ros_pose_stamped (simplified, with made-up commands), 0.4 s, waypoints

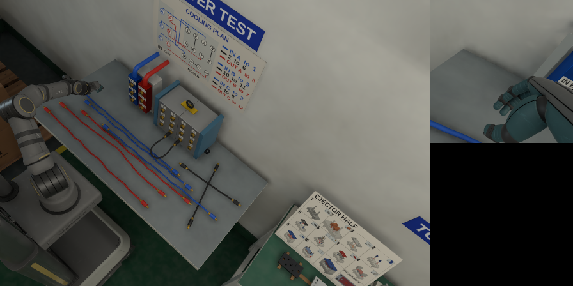R 511 350 96, 10 29 -95, 98 -21 4, 24, tips 13 21 104, 18 57 105, 3 58 105. Base. Camera -60 -570 1392, 50 19 -84, 61 -77 19
pose: {position: {x: 0.5114, y: 0.3498, z: 0.0963}, orientation: {x: -0.767, y: -0.622, z: -0.132, w: 0.084}}
gripper: {position: 0.0244}
thumb: {thumb_x: 0.0127, thumb_y: 0.0205, thumb_z: 0.1043}
index: {index_x: 0.0179, index_y: 0.0571, index_z: 0.1053}
middle: {middle_x: 0.0035, middle_y: 0.0580, middle_z: 0.1050}
base: {forward: 0.0000, left: 0.0000, turn_left: 0.000}

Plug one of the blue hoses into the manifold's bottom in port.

pose: {position: {x: 0.5087, y: 0.4304, z: 0.0694}, orientation: {x: -0.701, y: -0.693, z: -0.141, w: 0.087}}
gripper: {position: 0.0249}
thumb: {thumb_x: 0.0128, thumb_y: 0.0198, thumb_z: 0.1043}
index: {index_x: 0.0179, index_y: 0.0570, index_z: 0.1053}
middle: {middle_x: 0.0035, middle_y: 0.0576, middle_z: 0.1049}
base: {forward: 0.0002, left: 0.0000, turn_left: 0.000}
